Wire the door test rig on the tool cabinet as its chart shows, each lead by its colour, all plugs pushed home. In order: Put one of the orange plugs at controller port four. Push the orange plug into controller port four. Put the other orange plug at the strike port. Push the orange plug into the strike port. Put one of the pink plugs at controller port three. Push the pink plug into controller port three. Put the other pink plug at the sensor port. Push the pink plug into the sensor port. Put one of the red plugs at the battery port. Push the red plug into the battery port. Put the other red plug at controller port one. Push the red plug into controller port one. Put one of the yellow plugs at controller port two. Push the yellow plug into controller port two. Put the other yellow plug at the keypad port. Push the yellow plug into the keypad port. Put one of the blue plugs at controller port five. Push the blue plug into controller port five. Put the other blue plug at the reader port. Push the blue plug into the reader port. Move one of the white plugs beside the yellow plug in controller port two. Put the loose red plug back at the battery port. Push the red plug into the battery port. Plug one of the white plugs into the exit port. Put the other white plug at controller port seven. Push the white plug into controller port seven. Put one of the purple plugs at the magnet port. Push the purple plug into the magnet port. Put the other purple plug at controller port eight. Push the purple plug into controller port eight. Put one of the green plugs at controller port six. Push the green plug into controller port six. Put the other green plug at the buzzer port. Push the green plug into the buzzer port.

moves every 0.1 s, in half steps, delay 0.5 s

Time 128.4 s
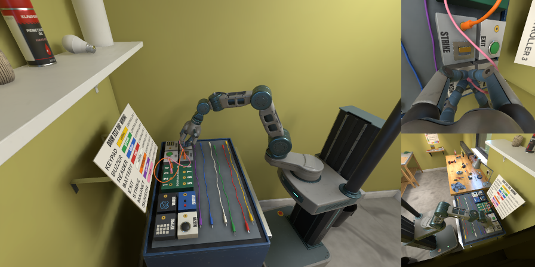C533 R475661466457590496430470565004t500489656i512500657m500513657r489500657e571585454

hold
hold
R500500500500500500500
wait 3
Rt500527481i460500466m500461467
Rt500522486i466500474m500467475r534500474
Rt500507495i485500490m500485490r515500490
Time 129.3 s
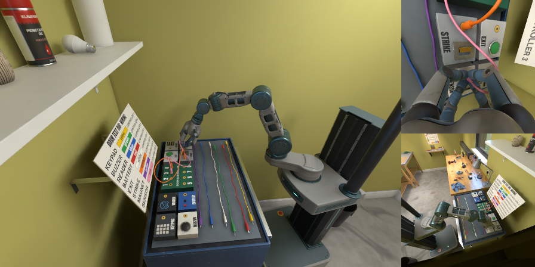C533 R475661466457590496430470565004t500489656i512500657m500512657r489500657e571585454

Rt500494500i504500499m500503499r496500499
Rt500491502i508500501m500507501r492500501
Rt500491502i508500501m500508501r491500501
Ri507500501
Rt500499500i503500500m500502500r498500500
Ri500500499
Ri499500500m500499500r501500500
Ri499500500
hold
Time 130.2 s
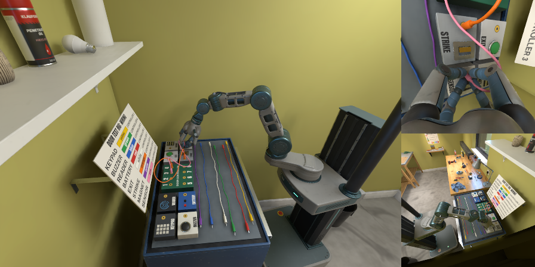C533 R475661466457590496430470565018t500481657i518500657m500518657r482500657e571585454

R500496500501500502500
R506482500
R517466501
R532452502507492496500
R547444504514482492500
R561446504527462486500
R576456506538442479500
R587476507539428477500
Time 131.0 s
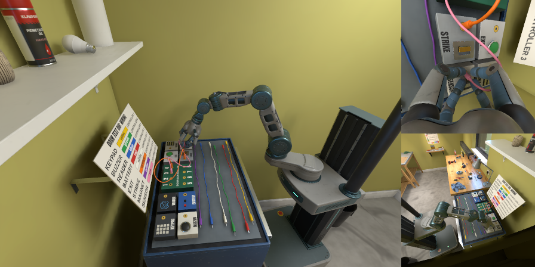C533 R475660466457590496430469564021t500480657i520500657m500520657r480500657e572584454

R592496510535418478500
R596510515531410479500
R596518515528408480500
R591526514520410476500
R587534513512416470500
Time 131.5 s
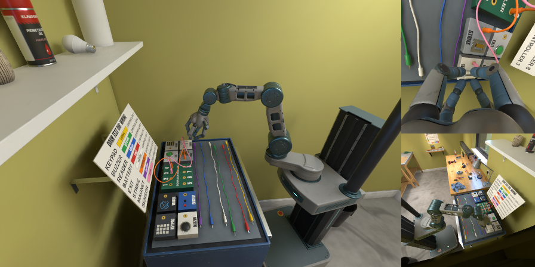C533 R489647468464593503414466538021t500480657i520500657m500520657r480500657e582579451

R570544514503432466500
R551548511497450466500
R529540506495472474500
R513526503496488487500
R506512498
